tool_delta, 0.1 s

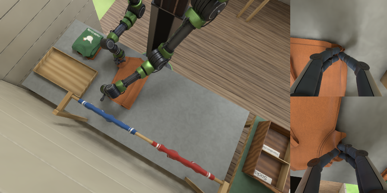R -152 1122 575, -5 100 0, -99 -5 12, 0, tips 0 -7 145, 12 6 146, -12 5 145. L -225 1135 296, -3 100 1, -88 -3 47, 0, tips 0 7 146, 12 -5 147, -12 -5 147. Base. Camera 1157, 5 97 24, 100 -5 0

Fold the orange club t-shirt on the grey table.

R505485478493499509500t500524486i500480489m500483491 L500495492495500500500t500473484i500520489m500520489 B500500500
